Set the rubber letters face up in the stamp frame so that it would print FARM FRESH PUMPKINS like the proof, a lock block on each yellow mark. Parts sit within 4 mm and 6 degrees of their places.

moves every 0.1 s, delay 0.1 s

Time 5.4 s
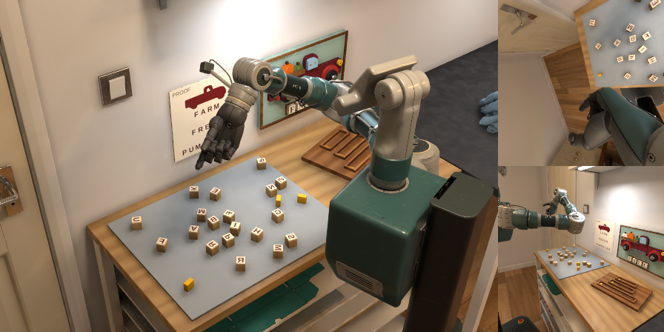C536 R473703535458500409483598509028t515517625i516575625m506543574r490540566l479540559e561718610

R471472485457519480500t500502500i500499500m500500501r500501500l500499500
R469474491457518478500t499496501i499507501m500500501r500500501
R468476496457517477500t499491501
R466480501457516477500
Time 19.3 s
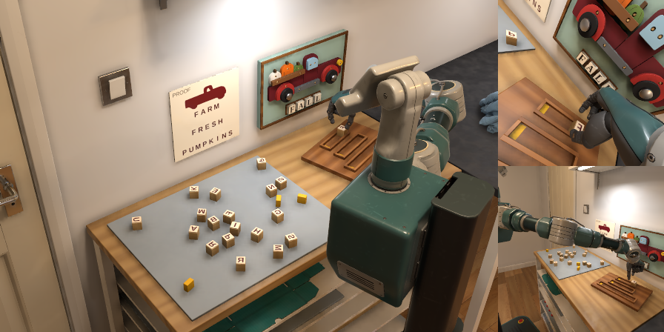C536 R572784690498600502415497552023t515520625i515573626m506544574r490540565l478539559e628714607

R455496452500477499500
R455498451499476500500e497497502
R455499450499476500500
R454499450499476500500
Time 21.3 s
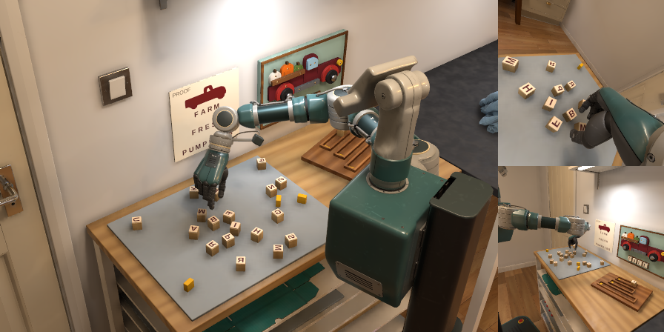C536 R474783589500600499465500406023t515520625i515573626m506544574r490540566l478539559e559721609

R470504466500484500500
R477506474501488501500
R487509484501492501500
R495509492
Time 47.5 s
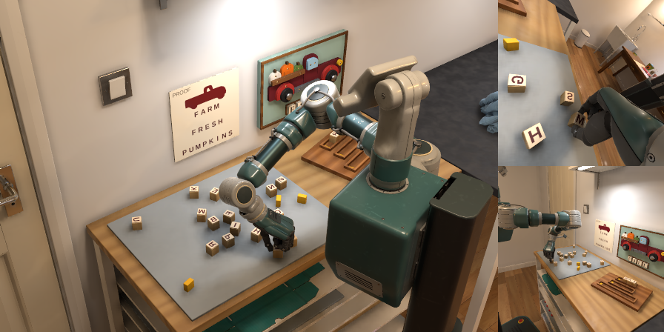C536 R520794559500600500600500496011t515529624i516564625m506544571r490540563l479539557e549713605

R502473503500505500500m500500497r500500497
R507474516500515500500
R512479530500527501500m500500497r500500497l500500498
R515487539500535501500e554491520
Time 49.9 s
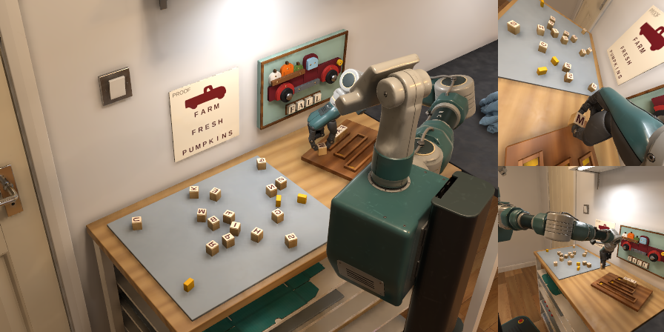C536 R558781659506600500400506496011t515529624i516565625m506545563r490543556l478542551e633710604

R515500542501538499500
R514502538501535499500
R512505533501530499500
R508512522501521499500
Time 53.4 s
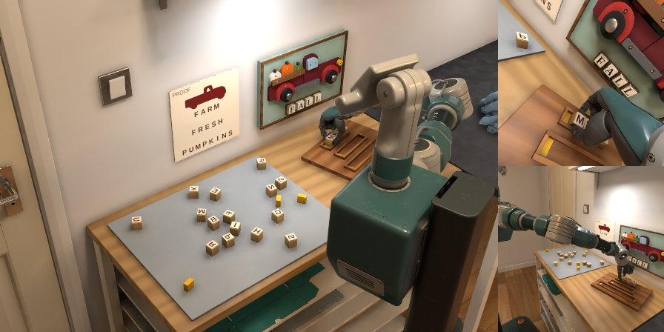C536 R567794683498600501422498562015t515526624i515567625m506545563r490543556l478542551e630713606

Rm500499506r500499502
Rm500500506r500499505l500499504
R500497498m500500506r500499504l500499504
R500489498m500500505r500499506l501499506
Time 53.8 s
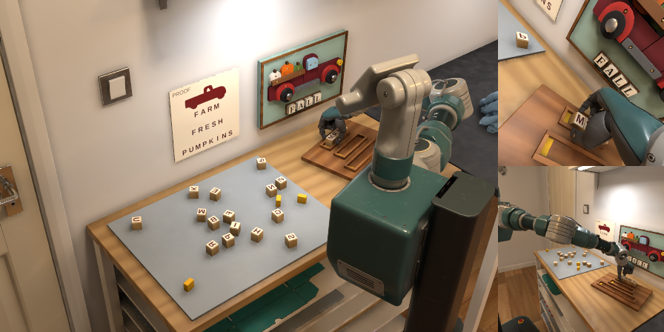C536 R567794683498600501422498562022t515521624i515573625m506544569r490542560l478540554e630713606

R498480496m500499504r500499505
R488475485m500500503r500499505l501499504
R476477470500499500500r500500502l500500502
R464484457500498500500r500500501
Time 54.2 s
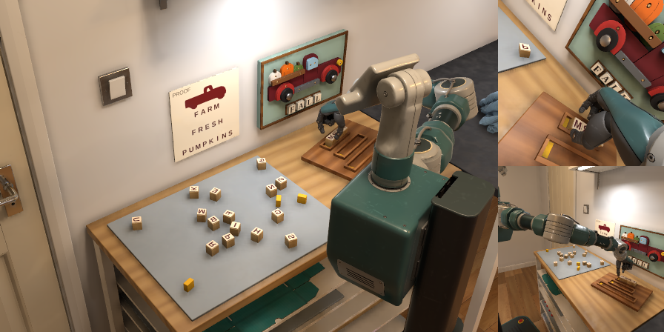C536 R562785678498600501421498562023t515521624i515573625m506544574r490540565l479539559e634711604

R457492450500497500500
R453498446500497500500r500500501
R453500445500497500500
R453500445500497500500
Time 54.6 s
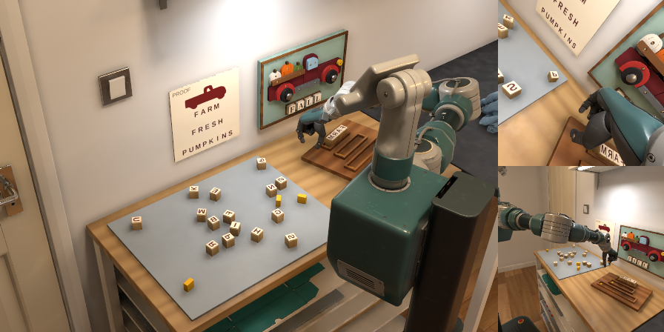C536 R543783656498600501419498558023t515521624i515573625m506544574r490540566l478539559e634711604

R453499446499497499500e481499512
R453499446499497499500e474498513
R453498446500498500500
R454500445500498500500
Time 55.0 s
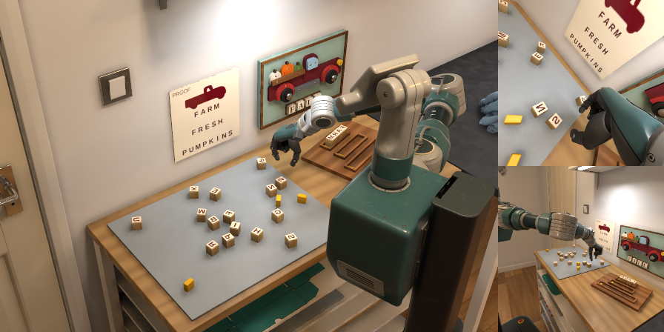C536 R523783634500600501416499555023t515521624i515573625m506544574r490540566l478539559e623711609

R454500445500497500500
R454500445499497500500
R454499446499497500500e451503510
R457499449500497500500
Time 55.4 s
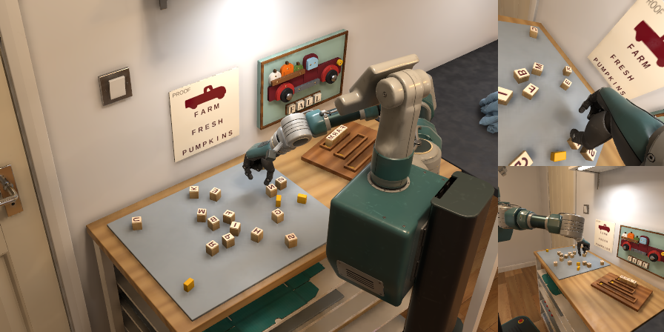C536 R503783611500600500414500551023t515521624i515573625m506544574r490540566l478539559e603713615

R460500454
R468503461500498500500
R475506470
R486509482
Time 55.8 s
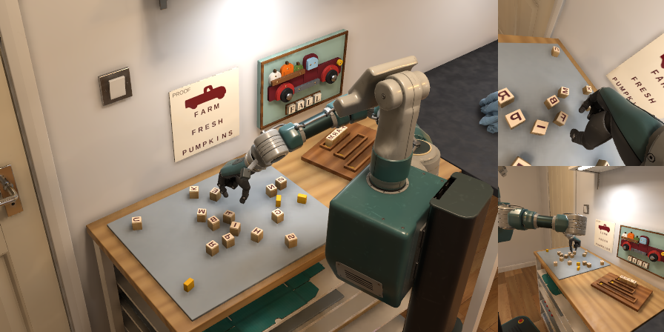C536 R488785595500600500413500549023t515521624i515573625m506544574r490540566l478539559e585716615

R494510491
R499507497
hold
hold
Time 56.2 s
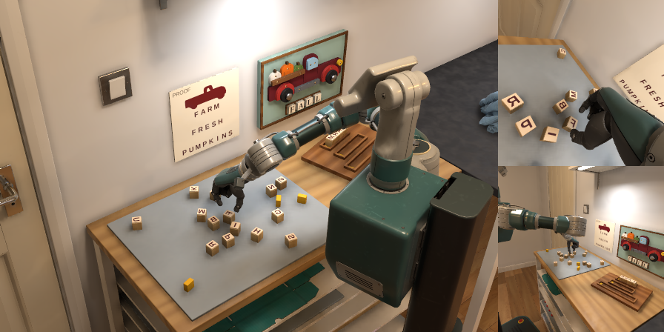C536 R487788593500600500413500549023t515521624i515573625m506544574r490540566l478539559e582718615

hold
hold
hold
R500500500
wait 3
R501505498
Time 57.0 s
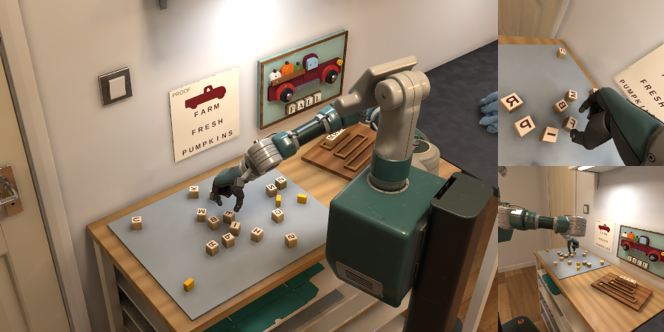C536 R487788593500600500413500549023t515521624i515573625m506544574r490540566l478539559e582718615

R501512498e498503499
R501516498
R501515499t500502500i500497500
R501513498t500504500i500495500
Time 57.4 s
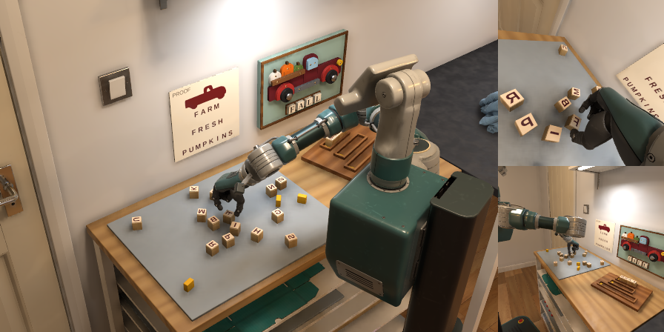C536 R487794593500600500413500549022t515521624i515572625m506544574r490540566l478539559e581721614

R500508498
R500504498t500504500i500495500
R500501499i500495500
Rt500503500i500495500
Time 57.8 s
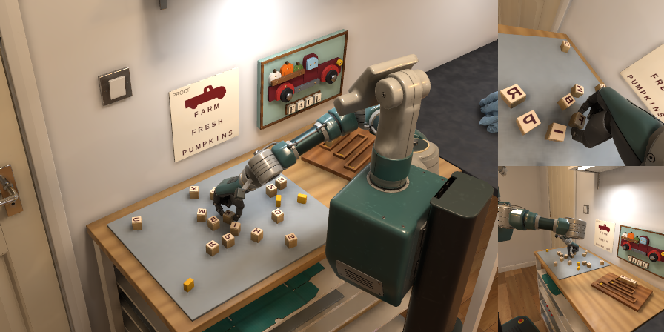C536 R487796593500600500413500549015t515526624i515566626m507544574r490540566l478539559e581722614

Rt500503500i500495500
Rt500499500i500498499
Rt500505499i500494498m500500499r500500499
R501498499t501511497i502489496m500500497r500500497l501500497
R500491499t501515496i502487496
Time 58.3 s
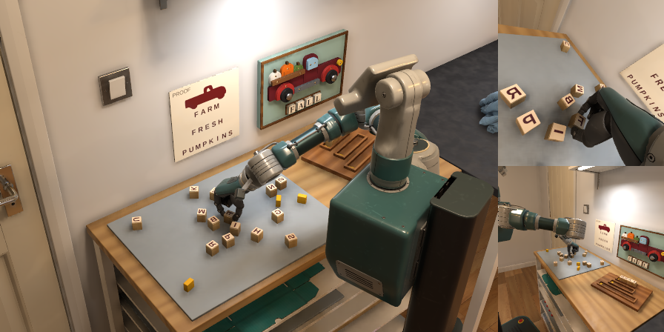C536 R487796593500600500413500549013t515526624i515563625m507544573r490540566l478539559e581722614

R500482499m500500497r500500497
R501475500m500500497r500500497l501500498
R506472503t501513497m500500497l500500498
R520474517500501499500m500500497r500500497l500500498e528482504
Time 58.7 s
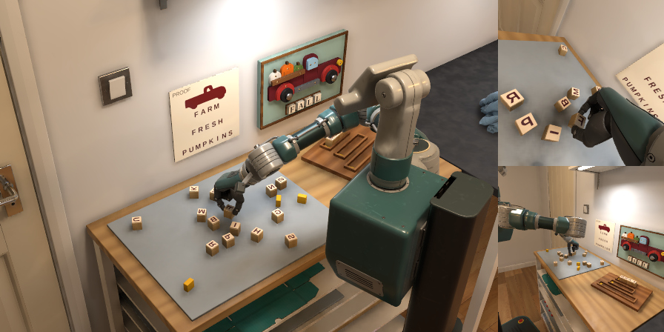C536 R487788593500600500413500549012t515527624i516563625m507544569r490540562l479539556e584718615

R534479531m500500497r500500497l500500498e545481503
R544487541499502499500
R548494543499502499500m500500497r500501497l500501498
R548498544499502498500
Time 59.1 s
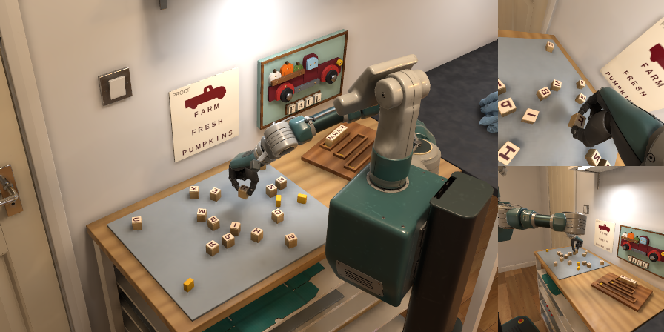C536 R503781607501600499414501551012t515527624i515563625m507544566r491540559l479540553e606712614

R548499544500502498500m500500497l500501498
R548500544500502499500m500501498r499501499l500501499
R549500544500502499500
R549500545500503498500
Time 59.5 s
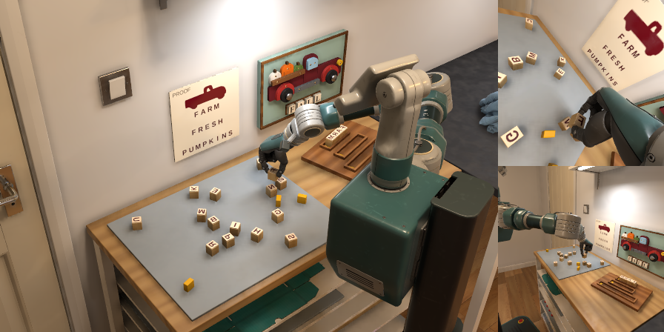C536 R523781626503600499415503553012t515527624i515563625m507545563r490541557l478541551e626711608

R548499545r500501499l500501499
R548499544499502499500
R548499544499502499500
R548499544500502499500
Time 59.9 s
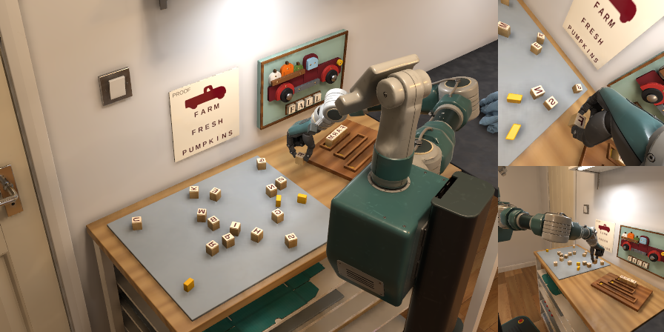C536 R544781646504600497417505556012t515527624i515563625m507545563r490542556l478542551e637710601

R548499544500502498500
R548499544500502498500
R548499544500502499500
R548500543500502499500
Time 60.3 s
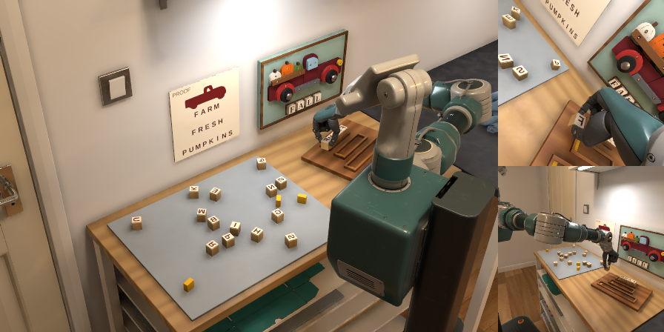C536 R565781666506600497419507559012t515527624i515563625m507545563r490542556l478542551e641710599

R547500543500502498500
R542501540500502499500
R537504534500502499500
R527511523
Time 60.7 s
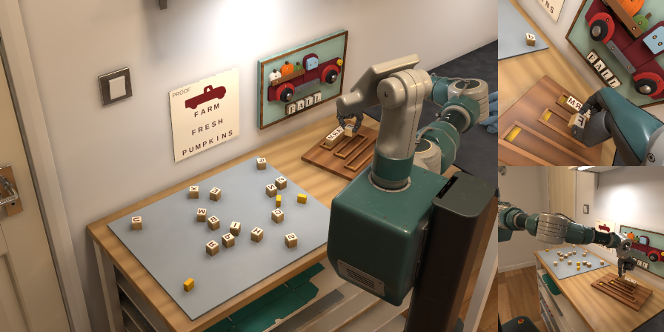C536 R585782684507600495421508561012t515527624i515563625m507545563r490542556l478542551e637711602

R516517513e485503510
R507517505e488502507
R501511500e491502506
R500506498
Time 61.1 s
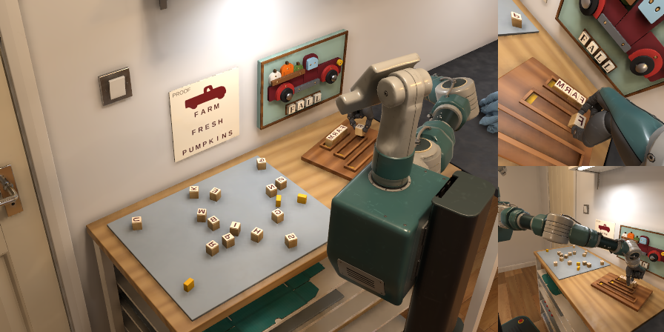C536 R591789690508600495422509562012t515527624i515563625m507545563r490542556l478542551e632712605

hold
hold
hold
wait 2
R499498496
